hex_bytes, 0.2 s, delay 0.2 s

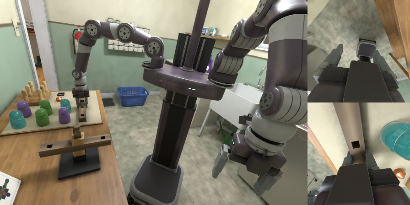R -407 520 836, 0 100 0, -92 0 -40, 40. L 266 312 237, 0 100 0, -93 0 36, 94. Base. Camera 1351, 7 45 89, 99 -15 0

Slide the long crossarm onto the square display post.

8248036867EB7EF802AF9802804801800800800000800800800
